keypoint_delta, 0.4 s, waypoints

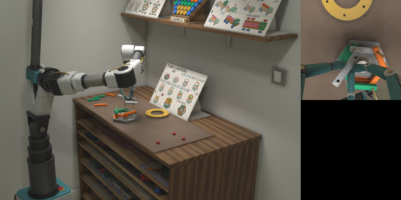R -132 734 2229, 0 100 0, -34 0 -94, 10, tips 0 -20 199, 4 5 199, -7 4 198. Base. Camera 863, 0 32 95, 100 0 0

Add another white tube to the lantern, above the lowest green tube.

R500522500496499491503500510t500505499i496494498m502498499 B500500500
